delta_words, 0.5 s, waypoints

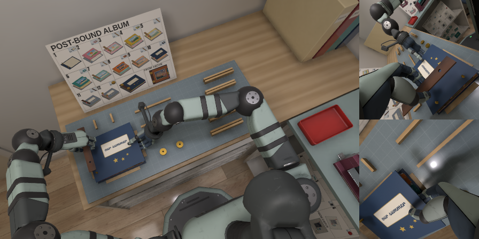R -171 888 254, -86 38 -33, 34 92 17, 10, tips 12 28 104, 17 51 106, 3 51 105, -11 51 103. L -314 819 215, -1 100 0, -91 -1 -41, 20, tips 11 -23 104, 19 -56 105, 5 -56 105, -8 -36 48. Base. Camera 952, 1 93 37, 100 -1 0

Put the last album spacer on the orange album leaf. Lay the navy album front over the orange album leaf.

R right 17 down 7 away 7 tipaway 4 ccw 2 tipright 12 open 7t501496500i501504499m500503500r501504499 L down 19 near 10 tipright 1 close 15t500494498i500503499m501503499r500500500 B500500500
